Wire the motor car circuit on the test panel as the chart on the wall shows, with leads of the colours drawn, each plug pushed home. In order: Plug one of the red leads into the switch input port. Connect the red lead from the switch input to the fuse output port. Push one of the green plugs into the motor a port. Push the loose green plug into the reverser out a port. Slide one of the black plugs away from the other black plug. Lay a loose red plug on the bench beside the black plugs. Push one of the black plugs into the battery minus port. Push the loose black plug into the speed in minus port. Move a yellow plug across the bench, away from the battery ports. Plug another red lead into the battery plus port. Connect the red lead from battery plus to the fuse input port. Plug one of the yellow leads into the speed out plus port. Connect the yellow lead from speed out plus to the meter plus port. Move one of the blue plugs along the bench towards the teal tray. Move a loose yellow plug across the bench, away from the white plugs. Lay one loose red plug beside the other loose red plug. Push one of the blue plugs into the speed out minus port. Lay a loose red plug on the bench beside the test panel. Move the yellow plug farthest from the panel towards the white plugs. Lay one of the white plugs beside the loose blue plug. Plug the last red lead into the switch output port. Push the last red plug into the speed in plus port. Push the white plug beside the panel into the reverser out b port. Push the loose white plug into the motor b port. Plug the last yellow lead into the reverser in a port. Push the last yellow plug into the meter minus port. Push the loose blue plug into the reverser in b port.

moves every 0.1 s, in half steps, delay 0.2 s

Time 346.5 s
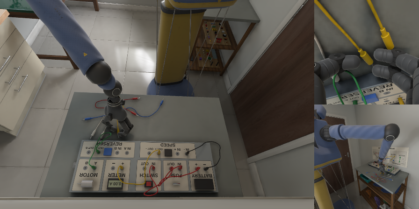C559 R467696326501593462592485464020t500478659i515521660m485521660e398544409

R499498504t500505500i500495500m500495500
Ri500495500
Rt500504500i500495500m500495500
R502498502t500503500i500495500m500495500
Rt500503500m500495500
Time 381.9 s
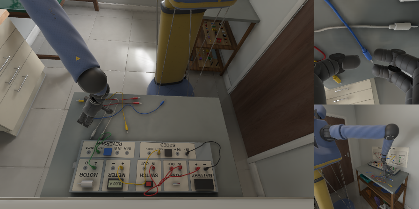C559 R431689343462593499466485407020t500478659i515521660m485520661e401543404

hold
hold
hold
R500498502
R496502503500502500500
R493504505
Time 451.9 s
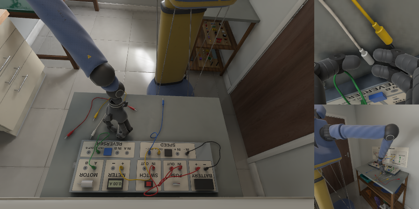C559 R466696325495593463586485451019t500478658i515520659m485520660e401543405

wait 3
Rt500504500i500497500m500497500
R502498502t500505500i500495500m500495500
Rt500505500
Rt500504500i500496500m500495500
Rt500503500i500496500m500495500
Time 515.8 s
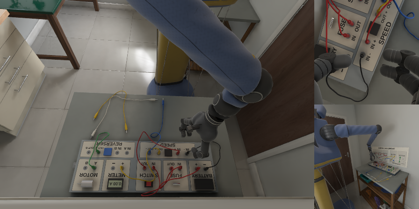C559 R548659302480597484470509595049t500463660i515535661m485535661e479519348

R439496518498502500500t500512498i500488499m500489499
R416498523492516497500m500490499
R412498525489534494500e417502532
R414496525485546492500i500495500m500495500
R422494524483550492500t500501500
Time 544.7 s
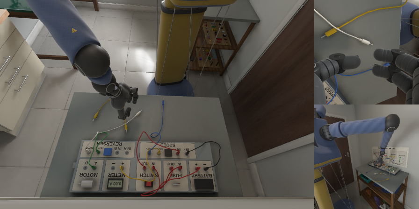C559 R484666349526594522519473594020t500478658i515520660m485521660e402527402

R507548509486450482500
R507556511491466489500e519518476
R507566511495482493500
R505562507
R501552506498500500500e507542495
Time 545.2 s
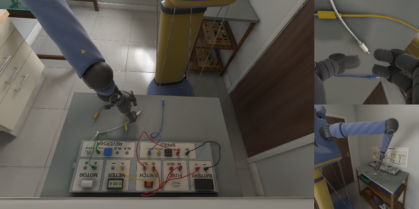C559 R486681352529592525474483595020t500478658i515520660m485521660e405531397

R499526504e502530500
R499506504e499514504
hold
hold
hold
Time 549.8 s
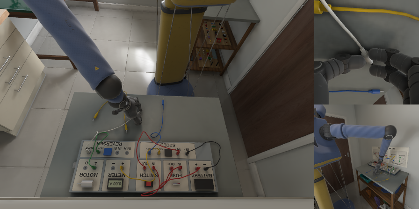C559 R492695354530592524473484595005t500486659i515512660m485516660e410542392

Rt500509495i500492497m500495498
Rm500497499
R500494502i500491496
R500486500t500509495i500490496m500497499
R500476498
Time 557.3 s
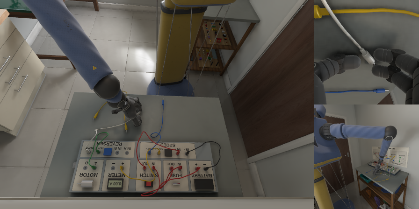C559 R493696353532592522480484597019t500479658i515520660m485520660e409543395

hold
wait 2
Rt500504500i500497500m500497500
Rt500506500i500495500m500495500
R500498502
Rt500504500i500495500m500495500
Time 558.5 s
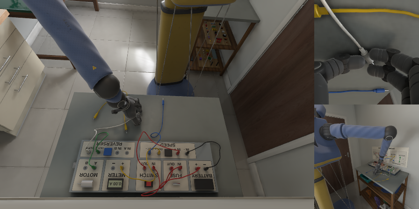C559 R492696353532592522480484597004t500486659i515513660m485511660e409543395

Rt500504497i500496498m500498498
Rt500507494i500493496m500496496
Rt500508494m500495496
Rt500509495i500491496m500495498
Rt500508496
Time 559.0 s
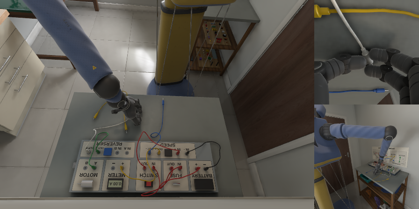C559 R492696353532592522480484597000t500488658i515513660m485507658e409543395

Ri500490496
R502492502t500508496i500489496m500498500
R500484502
R498474500t500505497i500492496m500499500
R498466498t500503498i500494497m500502501
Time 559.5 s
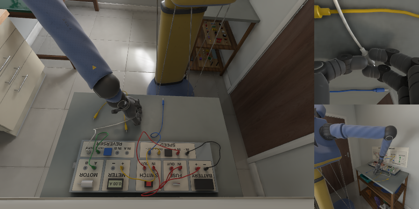C559 R492695353532592522480484597000t500490658i515512660m485503657e408543395

R498460498
R498458500
R500470500t500504498i500493497m500500501
Rt500505497i500492496m500499500
hold
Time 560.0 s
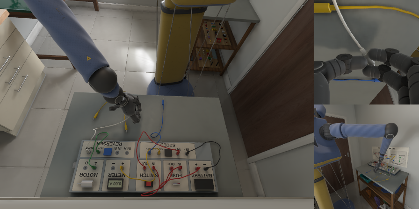C559 R491686352532592522480484597000t500489658i515512660m485504657e405539398

Rt500506497m500499500
R500494502t500504498
R486472500i500493497m500501501
R470446496500502500500t500503498
R461432493502518502500
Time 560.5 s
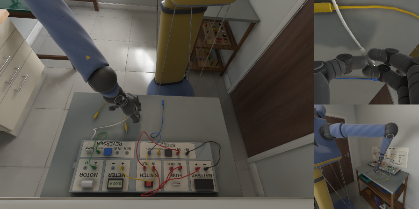C559 R491685352532592522480484597000t500489659i515511661m485503658e405539398

R455426492507538505500t500504498i500493496m500499500
R453426492512550504500t500506497i500492495
R455428490512554504500i500491494m500498499
R457432490514556502500t500507496i500490494e469480556
R457436490514556502500t500508495m500497498e473482555
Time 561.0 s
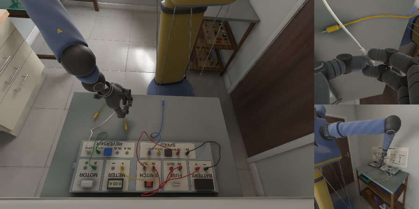C559 R480668350535592518505479598000t500489659i515511661m485503658e395533412

R455440490514556502500i500489493e475490555
R455444490516556500500t500509495
R451452488516556498500
R447458485517556496500
R445464485517556496500
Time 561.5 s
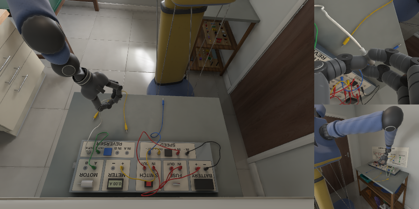C559 R467651346541591509554468578000t500490659i515511660m485502657e387529429

R446470481519556496500
R444480481519556494500
R444484479519556494500
R442488480519556492500
R442492480519554492500
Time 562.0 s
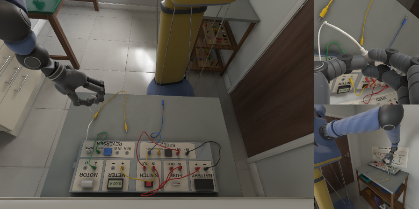C559 R450642340548588500585454526000t500490659i515511660m485502657e383528440

R442496478519554490500
R447496477520554488500
R445498475522554489500
R445500473522554489500
R449500471524552487500
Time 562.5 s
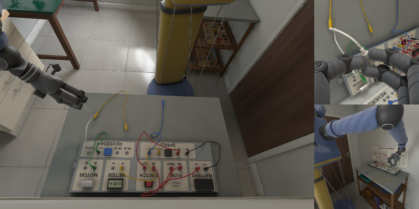C559 R434641332554584490579446471000t500490659i515511660m485502657e381528446

R452500468522552485500
R455504462522552485500
R457506458524550485500t500508496i500488493m500497499
R464508451524550483500
R472512448524550483500
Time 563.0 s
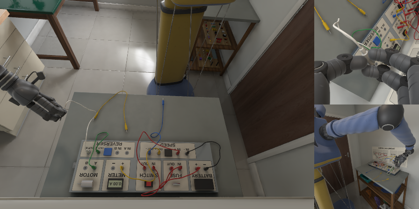C559 R421642323558580483549449430000t500490659i515511660m485502657e382529443

R483514443525550481500
R496514439525548481500e521510446
R508516439527548479500e521510444
R520514436525548479500e521518448
R534516438527548477500
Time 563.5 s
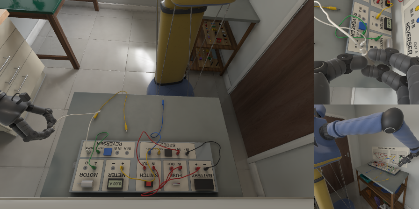C559 R414647305562574474497469405000t500490659i515511661m485502658e386532432

R548522438530552474500
R562528443528548473500
R563520448525544475500
R571524447521536479500
R572530445516528484500
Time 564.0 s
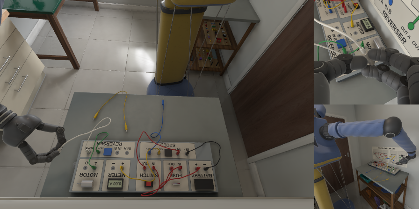C559 R426653288566567466453501412000t500490659i515511661m485502658e391538421

R551546450509516491500i500487492
R523560459
R507560475e538546453
R501552492e528538467
R500526500e518526484
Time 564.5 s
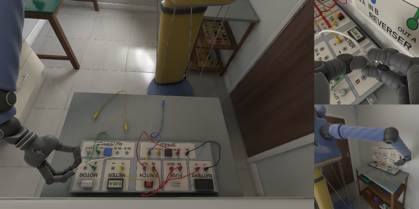C559 R437664275567565463440517422000t500490659i515511661m485502658e400549409

R501506504t500505498i500489493m500499500e511516491
Rt500504498m500501500e509510493
Rt500502499i500492495m500501501
Rt500503499i500491495
Rt500504498i500490494m500499500
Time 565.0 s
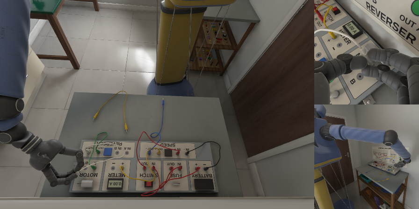C559 R437672274566564462440516422000t500490659i515511661m485503658e402553406

Rt500505497m500499499
hold
R507500511
R515512528t500503499i500492495m500501501
R519522541
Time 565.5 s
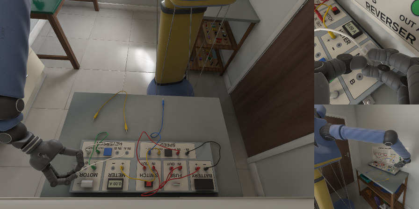C559 R438672274566565462440516422000t500489659i515511661m485503658e402553406

R519526541
R518528533t500504498i500491494
R512526520t500505498i500490494m500499500
R505520511t500507495i500492496m500499499
R501508504
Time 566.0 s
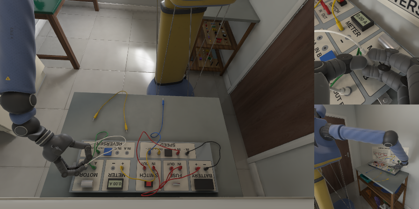C559 R442680283566565462440516422000t500489659i515511661m485503658e399554411

R501500504t500508495m500498499
Rt500509495i500491496
Rt500510494i500490495m500497498
Rt500507495i500492496m500499499
R502498502t500504497i500493497m500501501
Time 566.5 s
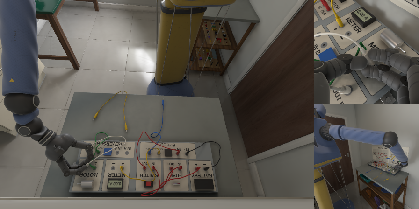C559 R442682283566565462440516422000t500490659i515512661m485503658e400556411

R502502502
R504504502498500500500
R504506502t500505497
R504504502t500506496i500492496m500499499
R502502500t500507496m500498499
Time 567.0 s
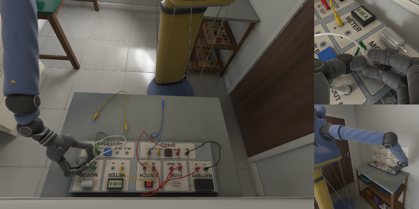C559 R442683283566564462439516422000t500490659i515511661m485503658e400557411

R502502500t500508495i500491496m500497499
R502494502t500509494i500490495m500497498
hold
hold
hold
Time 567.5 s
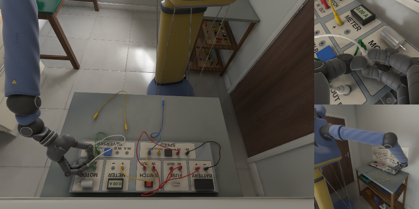C559 R442684283566564461439515422000t500490659i515511661m485502658e400557410

Rt500509494
hold
R504496501502500502500
R506496499507500511500
R508496499510500515500
R506496501507500511500
R504498501t500510494i500489495m500497499
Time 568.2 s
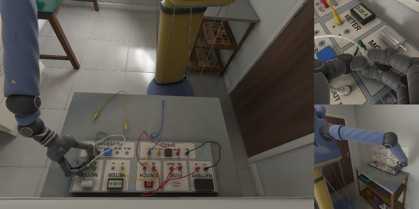C559 R442684283564567463439515422000t500490659i515511661m485502657e401556409

R504500502t500508495i500491495m500499499
R504502502t500505497i500493497m500501501
R502502500
R504502501t500506496i500492497m500499500
R502496502t500507495i500491496
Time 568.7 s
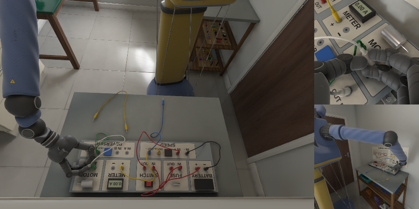C559 R443685283561571465438515423000t500490659i515511661m485502658e401555408

R502494502t500508495m500498499
hold
R504496502
hold
hold
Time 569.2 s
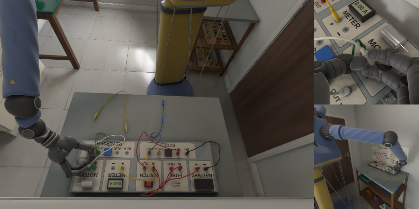C559 R443685283561571465438515423000t500490659i515511661m485502657e401555408

Rt500509495i500490495
R504498501502500502500t500510494i500489495m500497499
R504500502
R504502502
hold
hold
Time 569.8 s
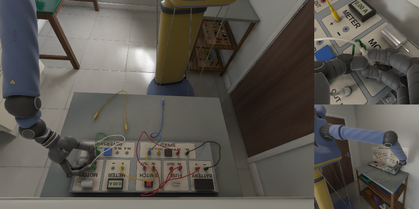C559 R443685283560572465438515423000t500490659i515512661m485502658e401555408

hold
hold
R504500502
R504502502
R502500502502502502500
R500498502507504505500
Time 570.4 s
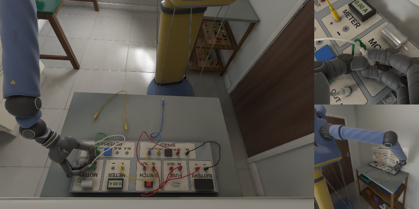C559 R443685283560572465438515423000t500490659i515511661m485502657e402555408

R496498501511506507500
R494498501511508507500
R492498503511510507500
R490500503513508508500
R488500502513508510500
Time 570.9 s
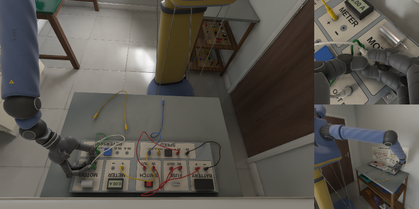C559 R443685283555577467434516427000t500490659i515511661m485502658e402553406

R486500502513510510500
R483502504513510510500
R483502506513508510500
R481502506513508510500
R481504506513510508500
